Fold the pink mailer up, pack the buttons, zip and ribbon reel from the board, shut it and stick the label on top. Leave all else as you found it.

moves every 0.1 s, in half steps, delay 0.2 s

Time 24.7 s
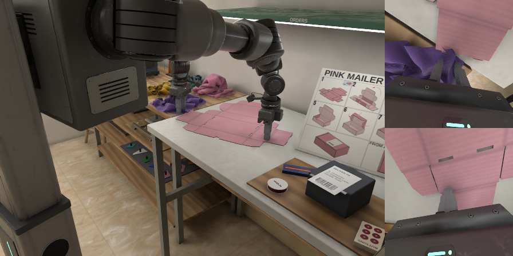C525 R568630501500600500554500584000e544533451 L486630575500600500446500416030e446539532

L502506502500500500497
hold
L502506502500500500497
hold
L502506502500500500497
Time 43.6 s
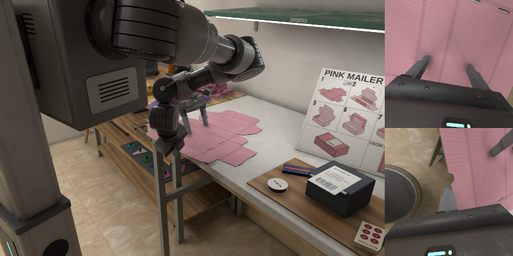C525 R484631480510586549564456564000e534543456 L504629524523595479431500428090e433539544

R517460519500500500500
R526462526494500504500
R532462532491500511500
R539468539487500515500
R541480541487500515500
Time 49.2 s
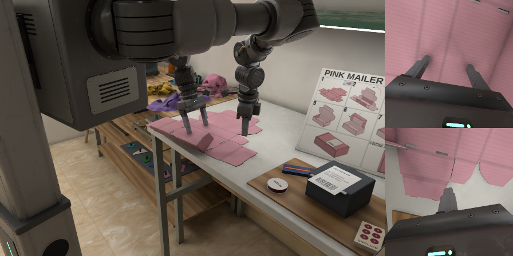C525 R549621490499600501531499595000e557519440 L504629524523595479431500428090e433539544

hold
hold
hold
hold
R498514506
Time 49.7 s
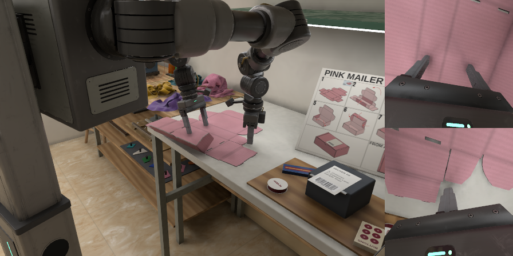C525 R550627490500600500529500596000e556522441 L504629524523595479431500428090e433539544

R493522511
R491522513
R491508513
R495494508
R497484508
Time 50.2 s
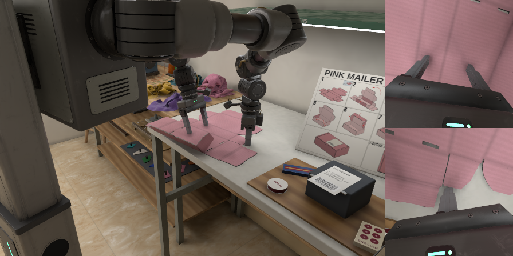C525 R549630492500600500529500596000e554524443 L504629524523595479431500428090e433539544

R495474510
R491470513
R487468515
R483468519
R478472526
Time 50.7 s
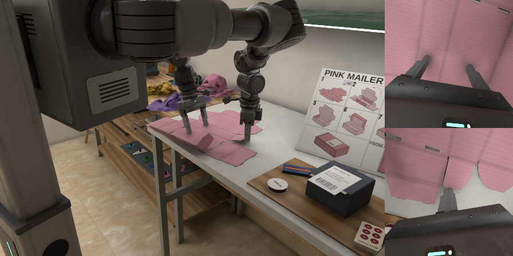C525 R548625493501600500529500596000e554521443 L504629524522595479431500428090e433539544

R472476530
R465480540e476484532
R457488549502498504500
R455502551507498508500
R461512547513500513500
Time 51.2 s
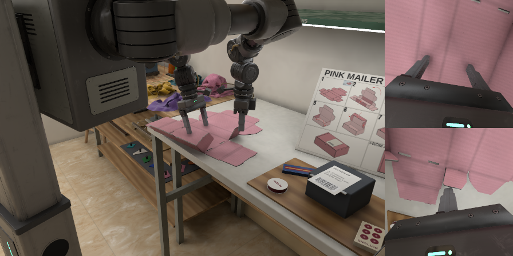C525 R542618499500600500529500596000e552516446 L504629524522595479431500428090e433539544

R467526540517500519500
R472534536517500519500
R478542530517500519500
R482544525519500519500
R491536517519500519500
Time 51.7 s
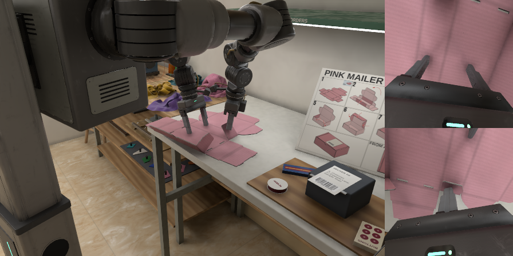C525 R532623510487598513529491595000e550524448 L504629524523595479431500428090e433539544

R500520502515500517500
R515496459504500504500
R528480414489500491500e545460447
R539474389483500483500e545448447
R542480381481500481500e539452449
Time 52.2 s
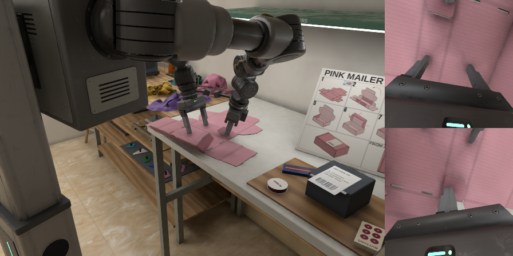C525 R533625504480596520530486594000e558527438 L504629524523595479431500428090e433539544

R546492379481500481500
R550500380481500483500
R552506380481500485500
R547510389483500485500
R529522420487500489500
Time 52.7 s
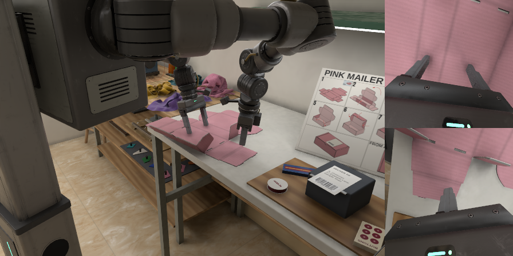C525 R544623474495600506529496596000e567519424 L504629524523595479431500428090e433539544

R511532459
R501526486e498512502
Re498502504
hold
hold
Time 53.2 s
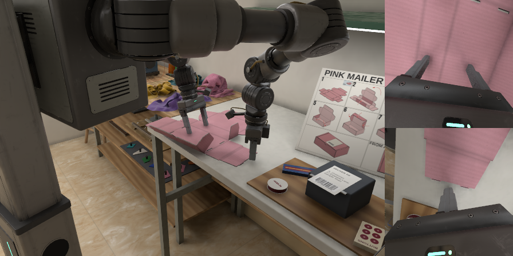C525 R547628463500600500529500596000e568520419 L504629524523595479431500428090e433539544

hold
R498514504
R494524506
R493522509
R493508511
R495492508
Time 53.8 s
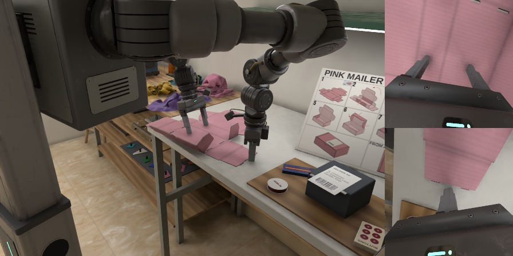C525 R546630463500600500529500596000e568522421 L504629524523595479431500428090e433539544

R495480508502500504500
R491472511517500519500
R485470517534500534500
R478468528541500539500
R467462538537500538500e519506423
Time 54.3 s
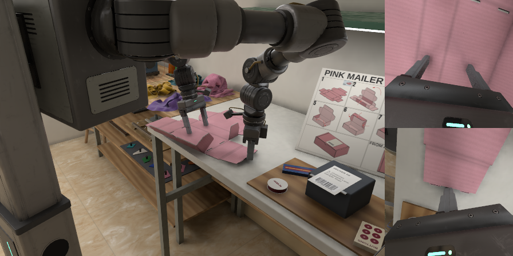C525 R545627464493600506529496596000e571521412 L504629524523595479431500428090e433539544

R453450551524500524500
R448440558
R444438562
R442444562
R440460566
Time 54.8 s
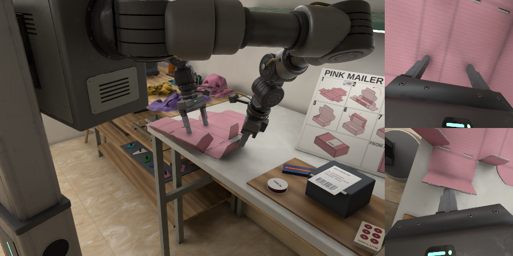C525 R536615473474593526532483593000e573518406 L504629524522595479431500428090e433539544

R438476566e475486576
R448492558
R459492545
R476462528498500498500
R485428519496500496500
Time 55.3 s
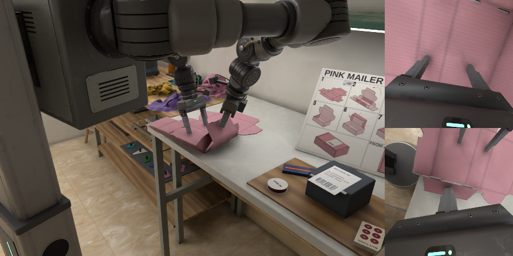C525 R522607488474593526532483593000e567515422 L504629524523595478431500428090e433538543

R482430523
R470460532496502500524 L494516498500502500477
R461506541492522507500e475502548 L478482497
R455538547489542511540 L456446499502504500460
R449558548487554513540 L430426501508504495500e422452557
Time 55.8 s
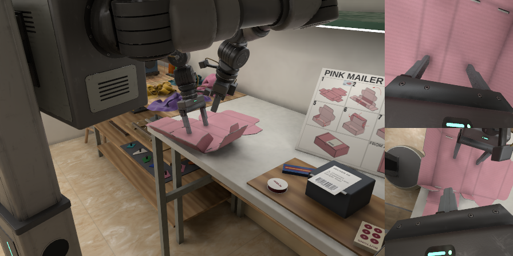C525 R516595493476594524532484593000e564507428 L504629524523595479431500428089e433538543

R445562548487554513540 L402436497512502493472e402458559
R443576548489542511531 L387452494512500493500e397470551
R443588550492528507532 L387460492512500493481
R449596548498514504500 L389470485513500491500
R455594541 L388478473515500491491
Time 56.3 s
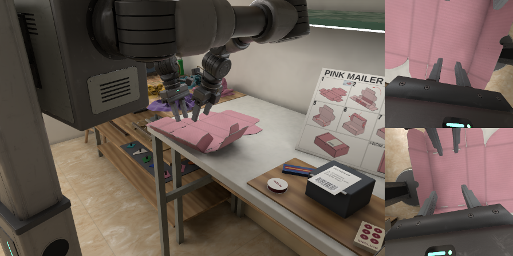C525 R502611506475594524567499574074e552523446 L483615523526595485430508429023e410530557

R472570526 L393490457515500491500
R487546509 L404506448515500491495
R500532500 L429540459514500493500
R502528498 L461568481512500493500e469562490
L490580503
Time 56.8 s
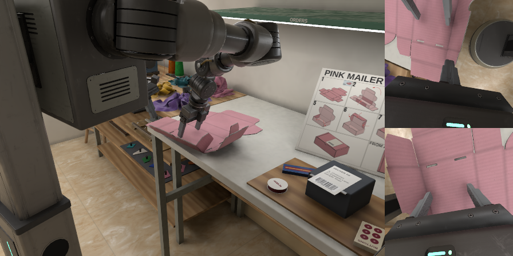C525 R495627513475594524571500571084e544534451 L459612516533594497431522431000e395531560

R502518500 L507570518
L511544517
hold
L504504502
hold
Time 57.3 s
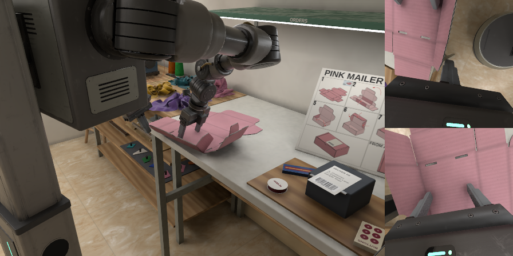C525 R494629513475594525571500571084e544536451 L456627515536593502432528432000e389544558

hold
hold
hold
L502500502
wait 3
L515476519
L530454536
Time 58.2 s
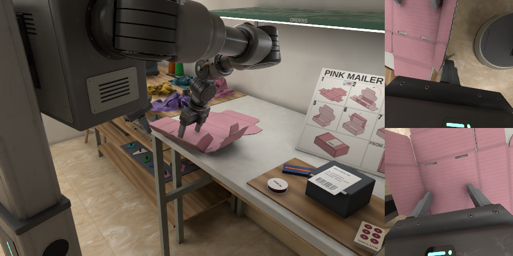C525 R494629513475594525571500571084e544536451 L456627515536593502432528432000e389544557

L541454541
L542470535
L545478519
L552476502
L551480479
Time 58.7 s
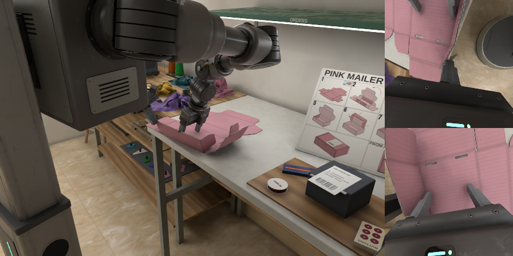C525 R494629513475594525571500571084e544536451 L463619522536593502432527432000e394536559

L544484463e565486490
L531496452
L522506446
L514518445
L508526447
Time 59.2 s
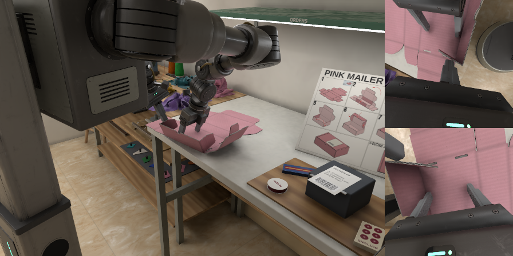C525 R494629513475594525571500571084e544536451 L473615514536593502432528432000e409535556

L504524466
hold
L497492518500500502500
L497474542498500504500
L496464556498500506500
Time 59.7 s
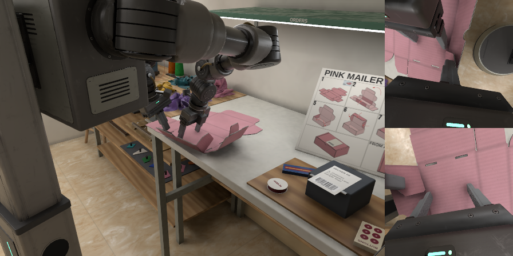C525 R494629513475594525571500571084e544536451 L475619505536593502432528432000e415539553

L498464560499502508500
L509468574503518516500
L520478589506534526500
L529498602506540530500e534450496
L529518608506536528500
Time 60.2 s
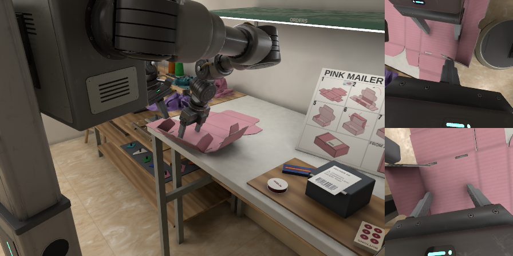C525 R494629513475594525571500571084e544536451 L475611520528596500425522438000e411527557

L528532612506530524500
L525540611503528520500
L525548609503526518500
L525556597503524518500
L516560563503516512500
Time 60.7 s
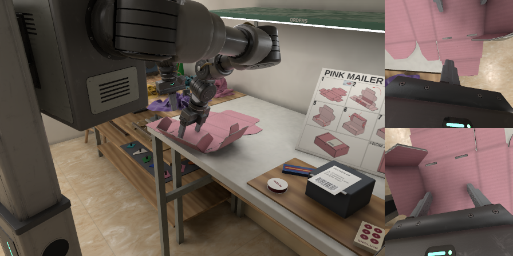C525 R494629513475594525571500571084e544536451 L481616547507600499407506463000e423524553

L510558527
L503540508
R502518500498500498500 L500520502
hold
hold
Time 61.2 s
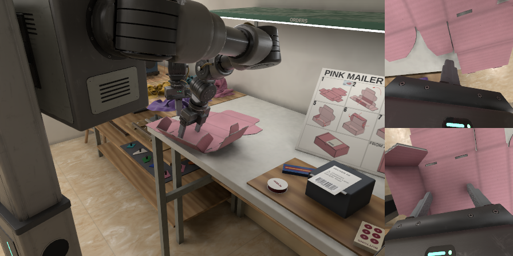C525 R494629513475594525571500571084e544536451 L484627557500600499404500471000e431530547

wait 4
L502504502
hold
hold
hold
L504514500
L508524495500502500500
